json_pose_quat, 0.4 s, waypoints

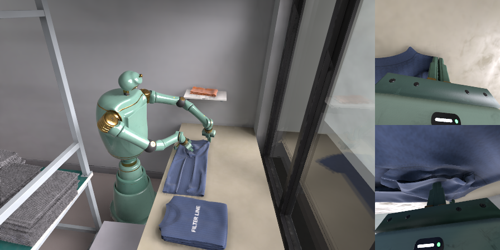R 465 225 821, 38 44 -82, -75 66 0, 0. L 579 415 820, 8 25 -97, 99 -10 5, 2. Base. Camera 877 -1266 1877, -25 85 -47, 96 29 1
{"right": {"position": [0.465, 0.225, 0.821], "rotation": [0.276, -0.393, 0.868, 0.127], "gripper": 0.000}, "left": {"position": [0.579, 0.415, 0.820], "rotation": [0.066, -0.733, -0.668, -0.113], "gripper": 0.002}, "base": [0.000, 0.000, 0.000]}

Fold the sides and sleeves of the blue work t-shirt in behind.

{"right": {"position": [0.465, 0.225, 0.820], "rotation": [0.274, -0.393, 0.868, 0.127]}, "left": {"rotation": [0.067, -0.730, -0.671, -0.112], "gripper": 0.013}}
